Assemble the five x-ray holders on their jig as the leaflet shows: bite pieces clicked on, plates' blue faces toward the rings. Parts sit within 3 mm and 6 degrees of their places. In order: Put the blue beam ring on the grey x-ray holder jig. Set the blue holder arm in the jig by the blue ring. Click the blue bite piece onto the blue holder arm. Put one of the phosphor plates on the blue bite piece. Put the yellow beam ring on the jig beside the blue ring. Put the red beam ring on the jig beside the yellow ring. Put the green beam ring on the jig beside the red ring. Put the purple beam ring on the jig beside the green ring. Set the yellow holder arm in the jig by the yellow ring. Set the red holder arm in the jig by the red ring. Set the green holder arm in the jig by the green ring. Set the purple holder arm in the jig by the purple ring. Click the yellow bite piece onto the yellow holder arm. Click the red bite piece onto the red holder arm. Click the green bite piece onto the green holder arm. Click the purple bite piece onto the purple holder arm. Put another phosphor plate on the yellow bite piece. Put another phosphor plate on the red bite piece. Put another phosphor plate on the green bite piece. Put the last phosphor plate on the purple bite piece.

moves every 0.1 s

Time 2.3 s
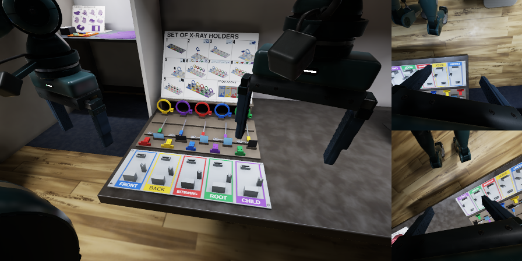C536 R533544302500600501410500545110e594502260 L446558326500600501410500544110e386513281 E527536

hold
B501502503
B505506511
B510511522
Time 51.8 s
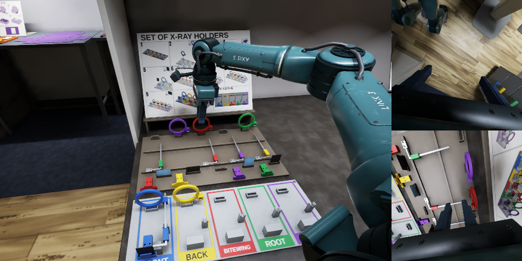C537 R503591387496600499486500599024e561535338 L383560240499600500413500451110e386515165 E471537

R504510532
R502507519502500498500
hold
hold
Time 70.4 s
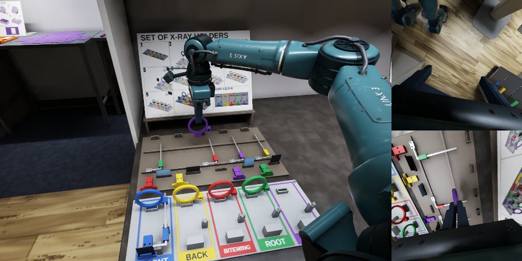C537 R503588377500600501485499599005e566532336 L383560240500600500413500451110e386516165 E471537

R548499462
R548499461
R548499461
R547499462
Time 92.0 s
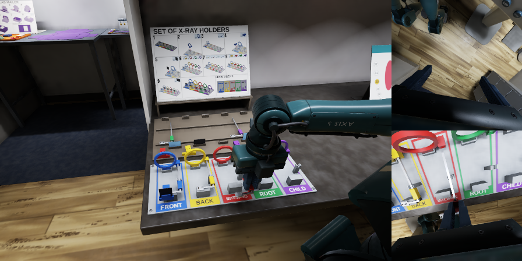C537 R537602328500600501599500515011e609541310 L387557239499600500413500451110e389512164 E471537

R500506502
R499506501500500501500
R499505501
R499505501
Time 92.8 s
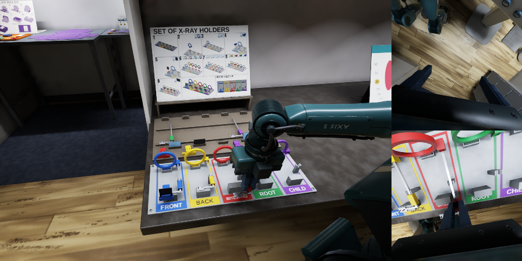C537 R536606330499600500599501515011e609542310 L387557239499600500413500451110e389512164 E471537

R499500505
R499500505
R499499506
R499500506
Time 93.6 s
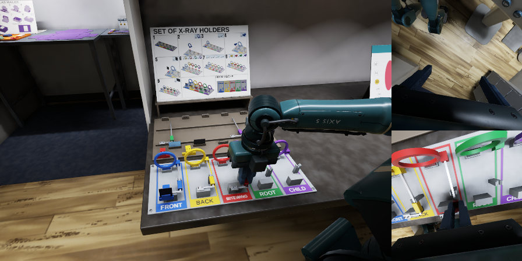C537 R535606335499600500599501515011e607542312 L387557239499600500413500451110e389512164 E471537

R499500505
R499500506501501499500
R499501506
R499500506501500498500
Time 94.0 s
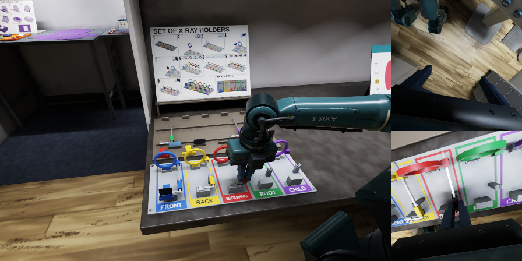C537 R535606337499600501599500514011e606541314 L387557239499600500413500451110e389512164 E471537

hold
R500500501
hold
hold
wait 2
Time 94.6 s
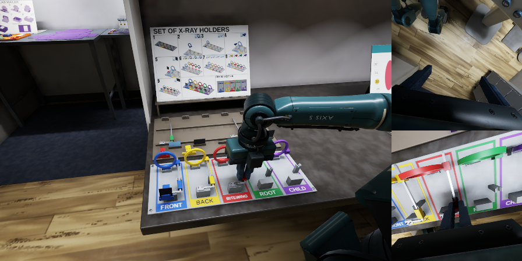C537 R535606338501600502599499514011e605541314 L387557239499600500413500451110e389512164 E471537

hold
hold
R501500500500500500513
hold
hold
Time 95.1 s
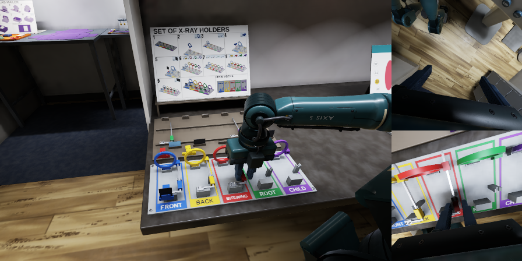C537 R535606338501600502599499514024e606541314 L387557239499600500413500451110e389512164 E471537

hold
R499496500
R498489501
R493483506
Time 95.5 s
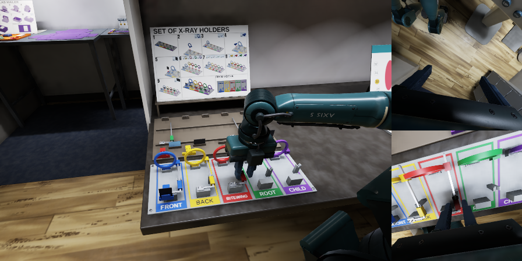C537 R535603339501600502599499514024e605540314 L387557239499600500413500451110e389512164 E471537

R484479514
R475477523
R466475530
R461480534500500500503
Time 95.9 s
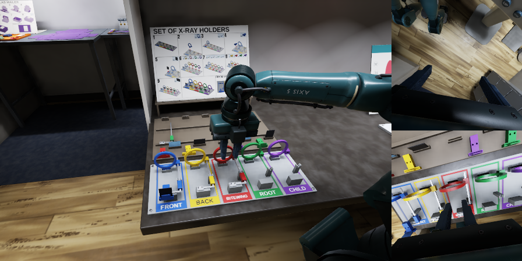C537 R523593349501600501599499514024e596537323 L387557239499600500413500451110e389512164 E471537

R457489537e455488528
R455498539e451492526
R455504540e448497523
R457509538
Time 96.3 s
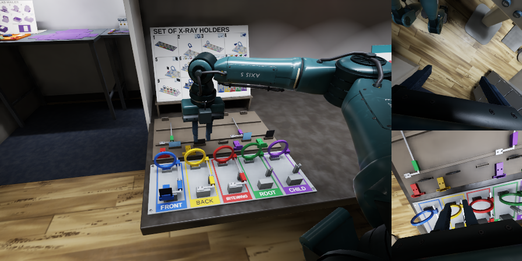C537 R504592365501600501599499514027e575534334 L387557239499600500413500451110e389512164 E471537

R459512536
R461514533501500501503
R466518530
R471520527
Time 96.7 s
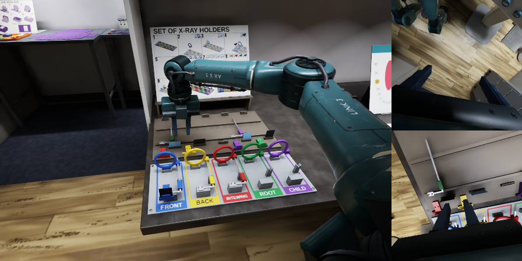C537 R489598378501600501599499514030e555537339 L387557239499600500413500451110e389512164 E471537

R474521524
R479519520
R485515515
R491509510
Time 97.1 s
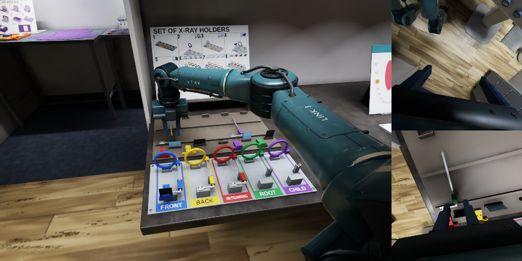C537 R480605386501600501599499514030e540542338 L387557239499600500413500451110e389512164 E471537

hold
hold
hold
hold
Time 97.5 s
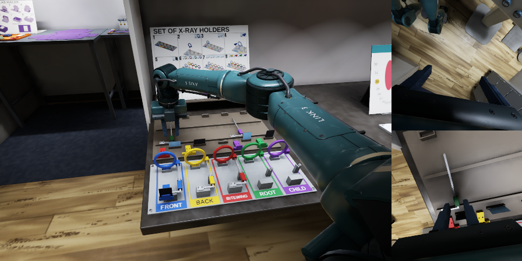C537 R480605386500600501599499514030e538542338 L387557239499600500413500451110e389512164 E471537

R500506501
R499511501
R499513500
R500511500
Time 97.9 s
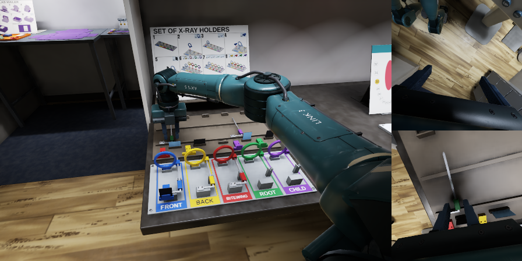C537 R480609386501600501599499514030e537544338 L387557239499600500413500451110e389512164 E471537

R500507500
R500502500
hold
R500500500500500499470
R500500500
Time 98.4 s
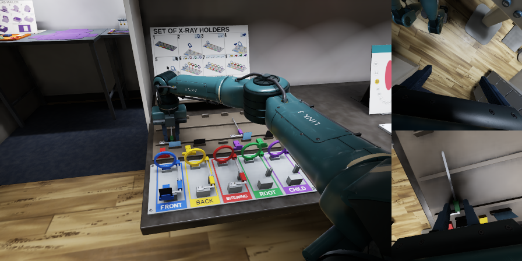C537 R480611387501600501599499514030e536545338 L387557239499600500413500451110e389512164 E471537

hold
hold
hold
hold
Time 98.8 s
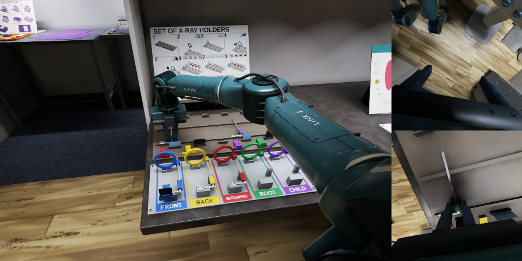C537 R480611387501600501599498514017e536545338 L387557239499600500413500451110e389512164 E471537

hold
hold
hold
hold
R503492498
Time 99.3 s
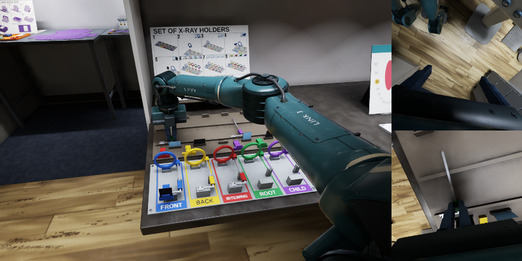C537 R480611387501600501599498514011e536545338 L387557239499600500413500451110e389512164 E471537

R506482495
R515472490
R524466484499500500500
R530460480
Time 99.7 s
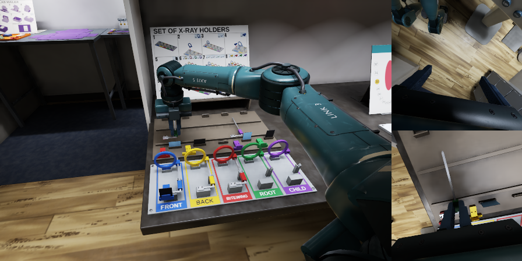C537 R486600382501600502599499514011e547539339 L387557239499600500413500451110e389512164 E471537

R533457477
R538461473
R543468470e550483489
R547483468
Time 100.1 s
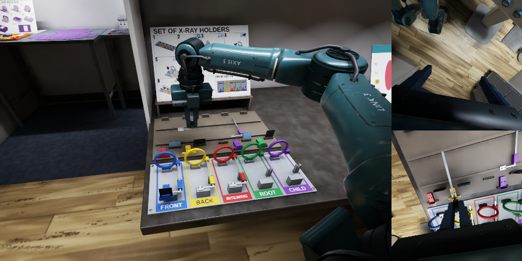C537 R501584372501600502599499514011e567531336 L387557239499600500413500451110e389512164 E471537

R549496466
R550505464
R550507464
R550508465
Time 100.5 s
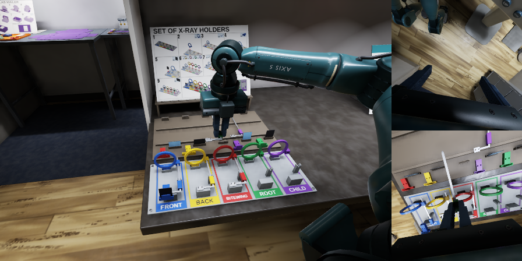C537 R521584357501600502599499514011e590533326 L387557239500600500413500451110e389512164 E471537

R550508465
R550508465
R550509465
R548510466
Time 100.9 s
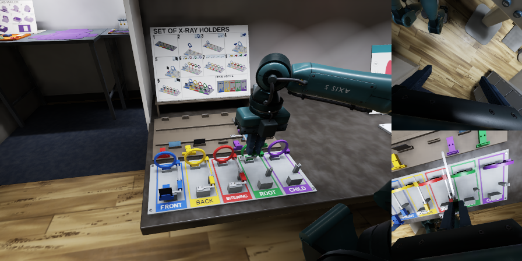C537 R542588342501600501599499514011e610539309 L387557239499600500413500451110e389512164 E471537

R545513468
R534521476
R523528484
R512526491e506505483
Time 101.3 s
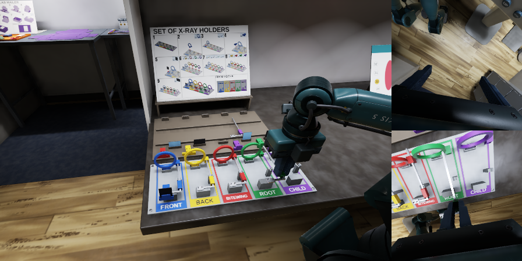C537 R557596332501600501599499514011e620543291 L387557239499600500413500451110e389512165 E471537

R505520496e503505492
R501511500
hold
R500500500
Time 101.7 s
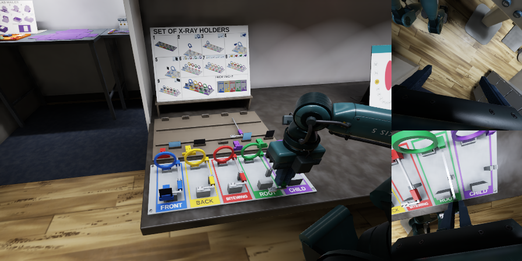C537 R559602331501600501599499514011e621544289 L387557239499600500413500451110e389512164 E471537

hold
hold
R500502500500500502500
R500504501499500503500
R500506501
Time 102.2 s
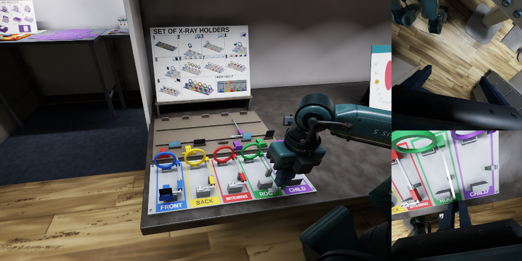C537 R559603331499600500599501514011e621544288 L387557239499600500413500451110e389512164 E471537

R499506501
R500505501
R500505502
R499504503
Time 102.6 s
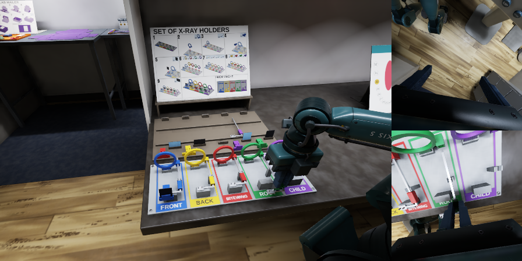C537 R559606332499600500599501515011e621544289 L387557239499600500413500451110e389512164 E471537

R499502505
R499500505
R499500505
R499500506
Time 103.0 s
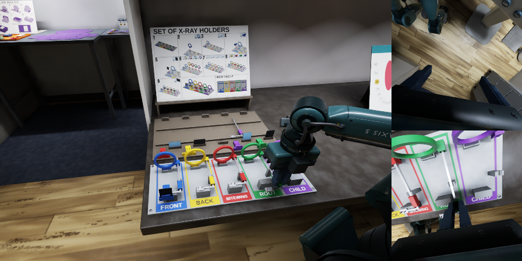C537 R558606334499600500599501514011e620544291 L387557239499600500413500451110e389512164 E471537

R499500506
R499500506
R499500505
R499500506
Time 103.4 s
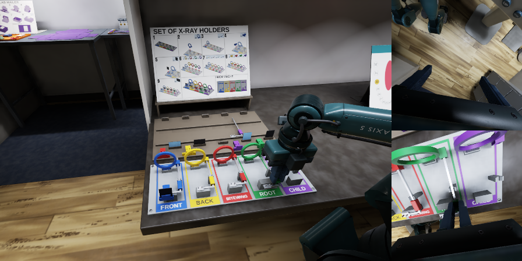C537 R558606336499600500599501514011e620543293 L387557239499600500413500451110e389512164 E471537

R499500506
R499500506
R499500506
R499500506
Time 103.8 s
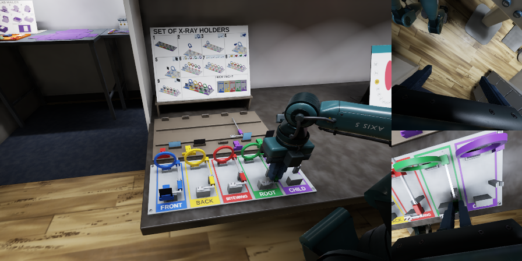C537 R558606339499600500599501514011e619543294 L387557239499600500413500451110e389512164 E471537

R499500505501500499500
R500500505
R500500505501500499500
R500500504501500499500
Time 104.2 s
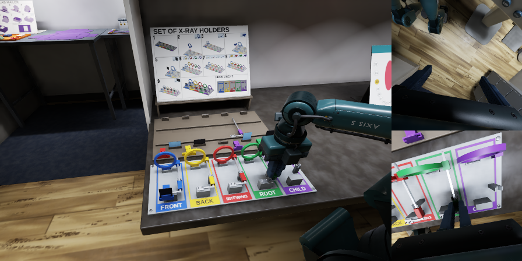C537 R557606341500600501599500515011e618543296 L387557239499600500413500451110e389512164 E471537

hold
hold
hold
R500500500500500500513
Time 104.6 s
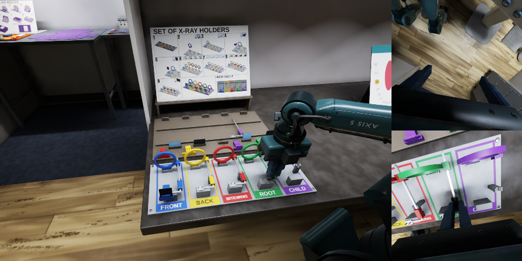C537 R557606341501600501599499515012e618543297 L387557239499600500413500451110e389512164 E471537

hold
hold
hold
R499496501
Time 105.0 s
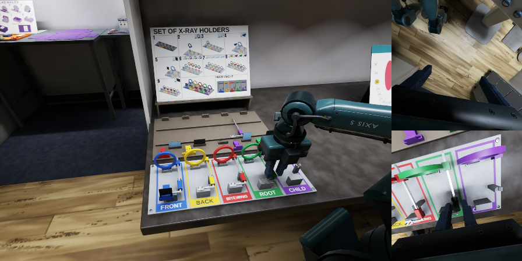C537 R557606341501600501599499514024e618543297 L387557239499600500413500451110e389512164 E471537

R499489502
R499482508
R498478517
R495476529500500500503
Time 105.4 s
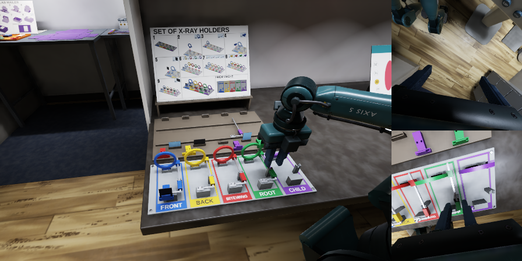C537 R557598346501600501599499514025e617542299 L387557239499600500413500451110e389512164 E471537

R492475539
R489482546
R487493551
R487504553
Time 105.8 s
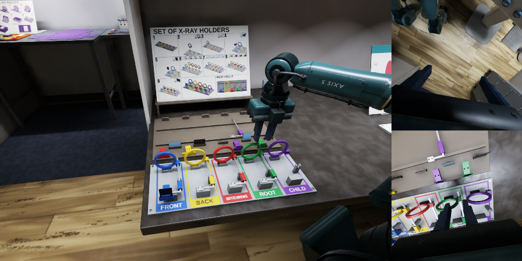C537 R552592366500600501599499514027e608539312 L387557239499600500413500451110e389512164 E471537

R486511552500500500500
R488515547500500500503e468496528
R490519542e469499525
R493520537e472502520
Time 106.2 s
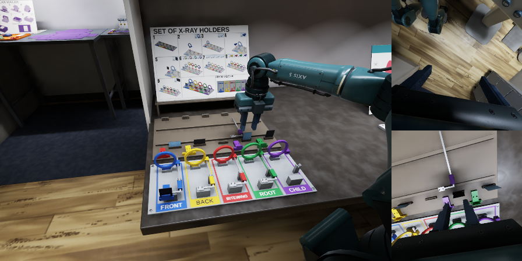C537 R547598385500600500599500514030e594537324 L387557239499600500413500451110e389512164 E471537

R495522531e474506518
R496520526e477506514
R497516519
R499509512
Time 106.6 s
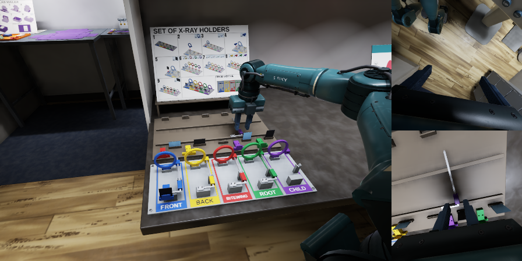C537 R545605395500600500599500514030e584540330 L387557239499600500413500451110e389512164 E471537

R500504505
hold
hold
hold
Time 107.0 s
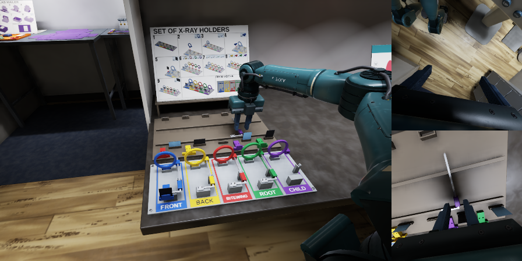C537 R545606396500600501599499515030e583540331 L387557239499600500413500451110e389512164 E471537

R500505500
R500510501
R500512500
R500511500
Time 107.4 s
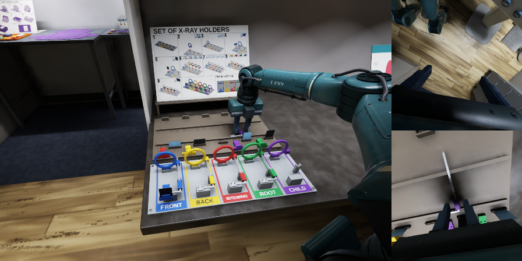C537 R545609396501600501599499515030e582541331 L387557239499600500413500451110e389512164 E471537

hold
R500502500
hold
R500500500500500500470
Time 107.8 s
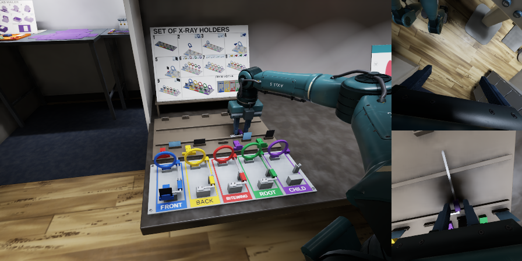C537 R545611396501600501599499515029e582542331 L387557239499600500413500451110e389512164 E471537

hold
hold
hold
hold
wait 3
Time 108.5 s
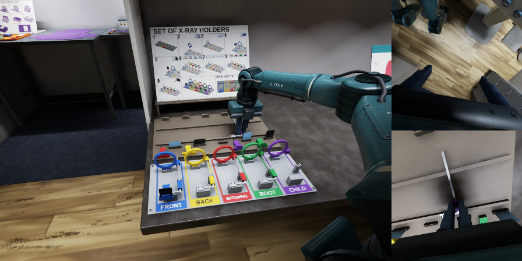C537 R545611396501600501599499515011e582542331 L387557239499600500413500451110e389512164 E471537

R501491498
R501480495
R502465489
R504456481
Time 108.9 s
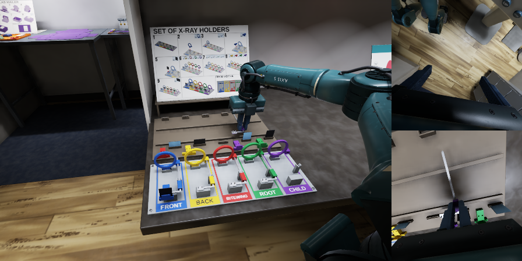C537 R546603393501600501599499515011e585539330 L387557239499600500413500451110e389512164 E471537

R509456473
R515465466
R523480458
R530493450
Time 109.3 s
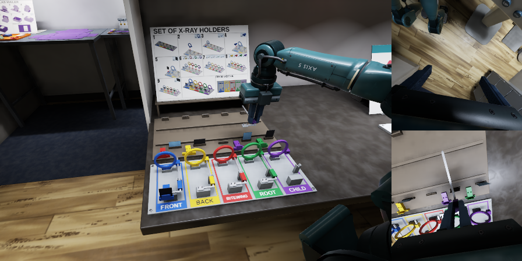C537 R552588380500600502599499514011e599536320 L387557239499600500413500451110e389512164 E471537

R534501446
R535502446
R534503447499500499500
R534504446e529516446
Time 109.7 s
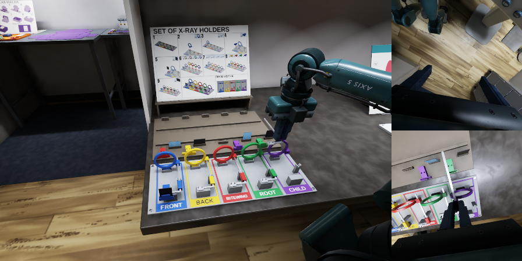C537 R566589357501600502599499514011e615541301 L387557239499600500413500451110e389512164 E471537

R534505447e525518444
R531509451e519517445
R524518462e513513453
R517526474e507510465
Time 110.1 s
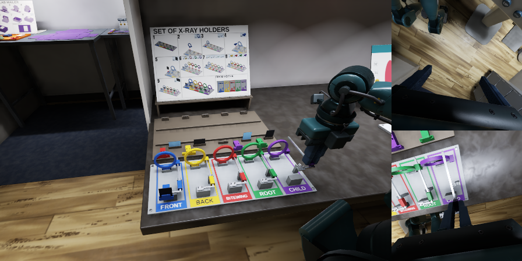C537 R578593337501600501599499514011e624548278 L387557239499600500413500451110e389512165 E471537

R509526486e504503479
R504521494e502500490
R501512498
hold
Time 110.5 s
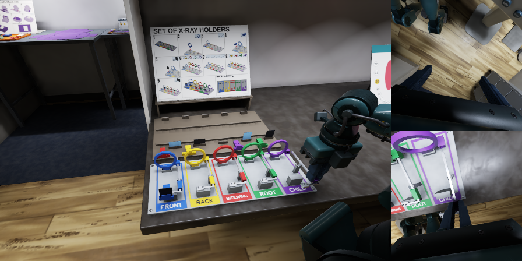C537 R581602333501600500599499514011e625549273 L387557239499600500413500451110e389512164 E471537

hold
hold
R500501500500500501500
R500503501499500503500
R500505501
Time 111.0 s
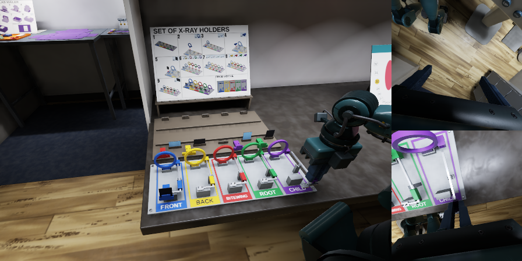C537 R581602334500600500599500514011e625549272 L387557239499600500413500451110e389512164 E471537

R499505501
R499505501
R500506501
R500505502
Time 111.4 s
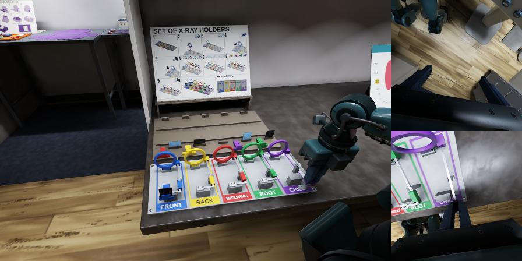C537 R581605334499600500599501514011e625549273 L387557239499600500413500451110e389512164 E471537

R500503504
R499501505
R499501505
R499500505
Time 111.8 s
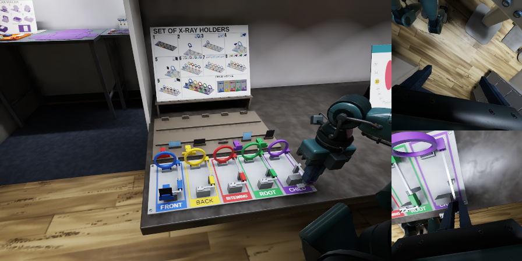C537 R581606336499600500599501514011e625548275 L387557239499600500413500451110e389512164 E471537

R499500506500500501500
R499500506
R499500506
R499500506
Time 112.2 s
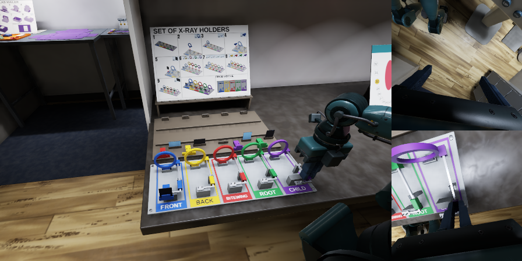C537 R580606338498600500599502514011e624548277 L387557239499600500413500451110e389512164 E471537

R499500506
R499500505
R499500505
R499500506
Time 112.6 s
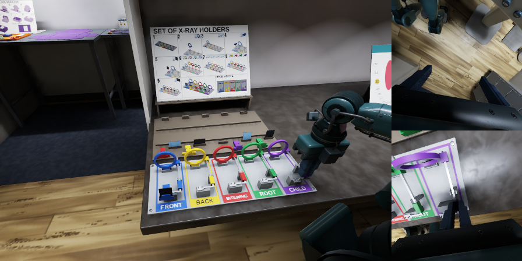C537 R580606341498600500599502514011e624547279 L387557239499600500413500451110e389512164 E471537

R499500506500500499500
R499500506
R499501506501500498500
R500501504
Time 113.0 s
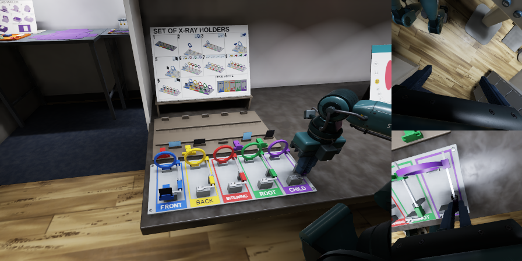C537 R580606343500600500599500514011e623546282 L387557239499600500413500451110e389512164 E471537

hold
hold
R500500500500500500513
hold
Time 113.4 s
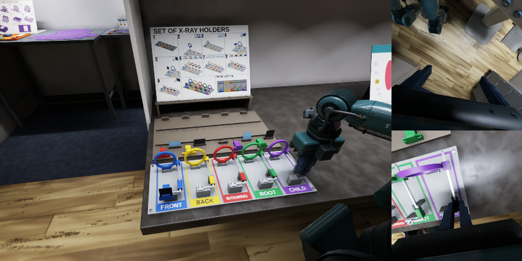C537 R580606344500600501599500514017e623546282 L387557239499600500413500451110e389512164 E471537

hold
hold
R499496501
R497489502
